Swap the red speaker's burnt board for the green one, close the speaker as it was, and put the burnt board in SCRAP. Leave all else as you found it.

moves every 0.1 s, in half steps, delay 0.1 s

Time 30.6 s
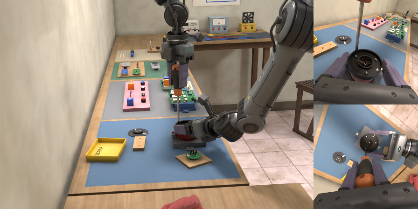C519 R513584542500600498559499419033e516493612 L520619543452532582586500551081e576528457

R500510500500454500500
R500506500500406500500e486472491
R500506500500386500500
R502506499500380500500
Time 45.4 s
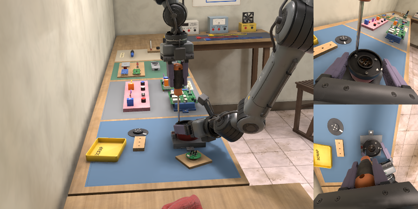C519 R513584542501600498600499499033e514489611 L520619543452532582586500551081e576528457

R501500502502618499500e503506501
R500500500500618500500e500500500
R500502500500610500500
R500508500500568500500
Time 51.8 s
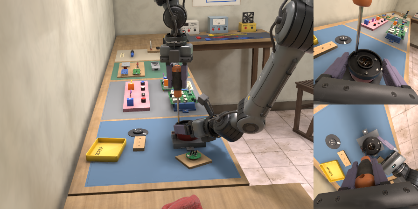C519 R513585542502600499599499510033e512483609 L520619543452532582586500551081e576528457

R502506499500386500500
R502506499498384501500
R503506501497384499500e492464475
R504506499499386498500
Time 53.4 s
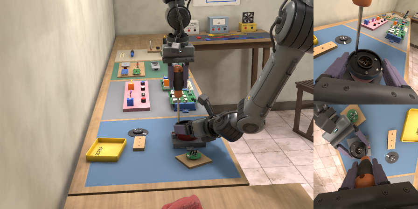C519 R513585542499600501404499472033e509469599 L520619543452532582586500551081e576528457

R501496504502432499500
R501486502502484499500
R500482500500544500500
R502486499500590500500
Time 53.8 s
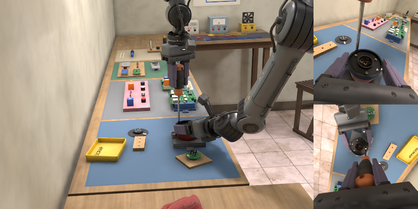C519 R513583542499600501409499458033e509468600 L520619543452532582586500551081e576528457

R506494498500608500500
R507498495500612500500
R507500495500612500500
R509502494502612499500e507528506
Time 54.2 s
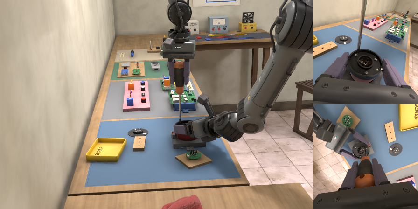C519 R515582541500600501408499539033e510476604 L520619543452532582586500551081e576528457

R510502494502614499500e508526503
R512500493500614500500
R515500494500614500500
R514500492500612500500e505518502
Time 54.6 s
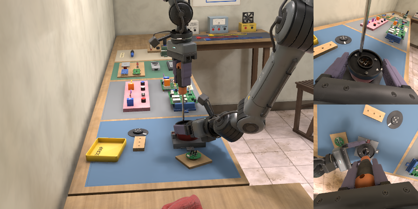C519 R518582540502600501480499598033e512483606 L520619543452532582586500551081e576528457

R514500492500612500500e501504497
R512500493502612499500e501502497
R515502494502614499500e506514498
R514500492500614500500e504508499
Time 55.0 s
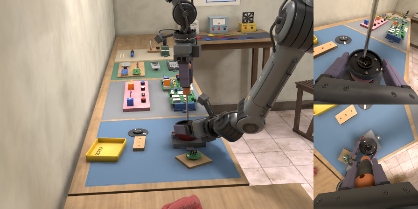C519 R521582538502600500561499579033e513485605 L520619543452532582586500551081e576528457

R515500494500614500500e501502502
R513500495500612500500e502504499
R513500495502612499500e500502496
R511500496502614499500e502506499
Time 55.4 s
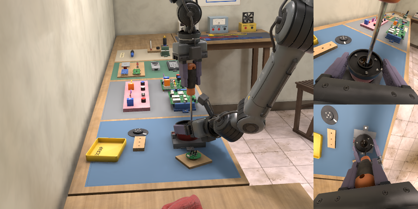C519 R523582537502600499599499517033e513486605 L520619543452532582586500551081e576528457

R507502497500614500500e502504499
R506502498500614500500e503508503
R501502497500612500500e503506501
R500504500500604500500e503506501
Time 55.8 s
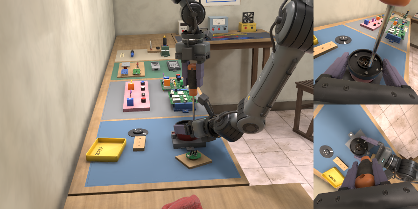C519 R525583537500600498571499429033e514487605 L520619543452532582586500551081e576528457

R500502500500566500500
R500500500500524500500
hold
hold
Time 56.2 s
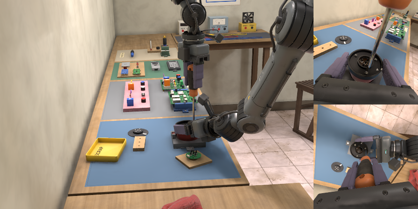C519 R525583537500600498555499417033e514488605 L520619543452532582586500551081e576528457

R500512500
R500524500500492500500
R500518500500450500500
R500508500500406500500e489470487
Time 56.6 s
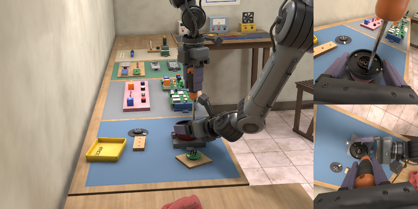C519 R524586537500600499568499426033e514488604 L520619543452532582586500551081e576528457

R500508500498386501500e487462484
R503508501498380501500e488462481
R503508501498380501500e491464478
R502506499498380501500e494464472
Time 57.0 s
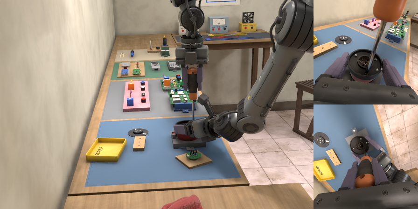C519 R524586537502600499600498504033e512479600 L520619543452532582586500551081e576528457

R502506499498380501500
R504506499498380501500
R504506500498380501500
R504506500498380501500e500482483
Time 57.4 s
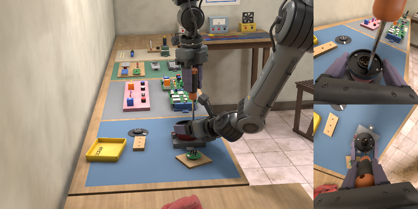C519 R524586537502600500559499581033e511471594 L520619543452532582586500551081e576528457

R503506501500382500500e502500493
R502506499500382500500e503510497
R503506501500382500500e503510497
R503506501500380500500e503512501
